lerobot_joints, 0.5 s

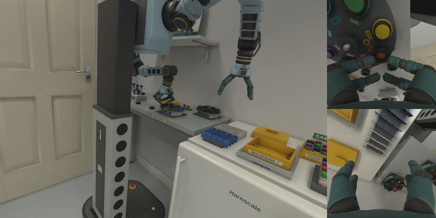R joints 61 120 -86 135 88 -55 -105, 276 -416 1051, 14 9 -99, -51 86 1, 112, tips 19 -66 131, 19 66 131, -19 66 131, -19 -66 131. L joints 28 12 -85 107 23 -111 67, 244 13 901, 9 24 -97, -94 33 0, 21, tips 19 18 110, 19 -19 110, -19 -10 105, -19 10 105. Torso joints 857. Base. Camera -474 -713 1130, 69 68 -25, 72 -69 11
{"right_j1.pos": 60.8, "right_j2.pos": 119.9, "right_j3.pos": -86.1, "right_j4.pos": 135.4, "right_j5.pos": 87.6, "right_j6.pos": -55.1, "right_j7.pos": -104.8, "right_grip.pos": 100, "right_thumb_x.pos": 18.6, "right_thumb_y.pos": -65.9, "right_thumb_z.pos": 131.1, "right_index_x.pos": 18.6, "right_index_y.pos": 65.7, "right_index_z.pos": 131.2, "right_middle_x.pos": -18.6, "right_middle_y.pos": 65.7, "right_middle_z.pos": 131.2, "right_ring_x.pos": -18.6, "right_ring_y.pos": -65.7, "right_ring_z.pos": 131.2, "left_j1.pos": 27.5, "left_j2.pos": 11.9, "left_j3.pos": -84.8, "left_j4.pos": 106.9, "left_j5.pos": 22.7, "left_j6.pos": -110.5, "left_j7.pos": 67.0, "left_grip.pos": 19, "left_thumb_x.pos": 18.6, "left_thumb_y.pos": 18.1, "left_thumb_z.pos": 109.5, "left_index_x.pos": 18.6, "left_index_y.pos": -19.5, "left_index_z.pos": 109.8, "left_middle_x.pos": -18.6, "left_middle_y.pos": -9.8, "left_middle_z.pos": 104.9, "left_ring_x.pos": -18.6, "left_ring_y.pos": 10.2, "left_ring_z.pos": 104.6, "t1.pos": 857.0, "forward.pos": 0.0, "left.pos": 0.0, "turn_left.pos": 0.0}

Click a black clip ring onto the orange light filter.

{"right_j1.pos": 60.8, "right_j2.pos": 119.7, "right_j3.pos": -86.1, "right_j4.pos": 135.1, "right_j5.pos": 87.7, "right_j6.pos": -55.2, "right_j7.pos": -104.9, "right_grip.pos": 100, "right_thumb_x.pos": 18.6, "right_thumb_y.pos": -65.8, "right_thumb_z.pos": 131.2, "right_index_x.pos": 18.6, "right_index_y.pos": 65.7, "right_index_z.pos": 131.2, "right_middle_x.pos": -18.6, "right_middle_y.pos": 65.7, "right_middle_z.pos": 131.2, "right_ring_x.pos": -18.6, "right_ring_y.pos": -65.7, "right_ring_z.pos": 131.2, "left_j1.pos": 26.9, "left_j2.pos": 12.1, "left_j3.pos": -85.5, "left_j4.pos": 104.0, "left_j5.pos": 21.8, "left_j6.pos": -107.5, "left_j7.pos": 66.3, "left_grip.pos": 6, "left_thumb_x.pos": 18.6, "left_thumb_y.pos": 6.9, "left_thumb_z.pos": 102.6, "left_index_x.pos": 18.6, "left_index_y.pos": -2.9, "left_index_z.pos": 98.7, "left_middle_x.pos": -18.6, "left_middle_y.pos": -4.6, "left_middle_z.pos": 100.9, "left_ring_x.pos": -18.6, "left_ring_y.pos": 5.1, "left_ring_z.pos": 101.5, "t1.pos": 856.6, "forward.pos": 0.0, "left.pos": 0.0, "turn_left.pos": 0.0}
